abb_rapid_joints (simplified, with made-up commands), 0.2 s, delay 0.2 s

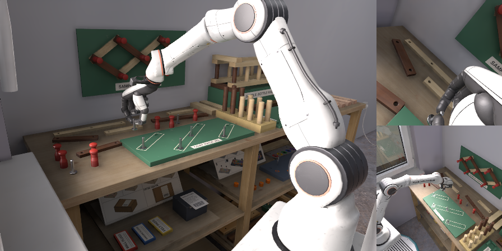R joints 12 30 85 4 31 -26, 787 -111 66, 2 -1 -100, 100 -5 2, 0, tips 24 52 154, 26 78 157, 9 64 92, -14 59 82, -31 59 74. Torso joints 371. Base. Camera -38 579 444, 59 -73 -34, -77 -63 3
MoveAbsJ [12.0,30.3,85.2,3.9,31.4,-25.8], v10, fine, tool0;
g_MoveTo 0.0;
Set_thumb [24.2,51.8,154.2];
Set_index [26.1,78.3,156.8];
Set_middle [9.4,63.7,91.5];
Set_ring [-14.3,59.4,81.8];
Set_little [-30.8,58.8,73.8];
Set_torso [370.8];
Set_base [0.0,0.0,0.0];

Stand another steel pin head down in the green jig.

MoveAbsJ [19.4,25.5,94.1,17.6,28.9,-43.2], v300, fine, tool0;
Set_thumb [24.4,55.4,153.0];
Set_index [27.1,75.3,154.6];
Set_middle [9.4,63.8,91.4];
Set_ring [-14.2,59.0,82.0];
Set_little [-30.3,58.7,73.6];
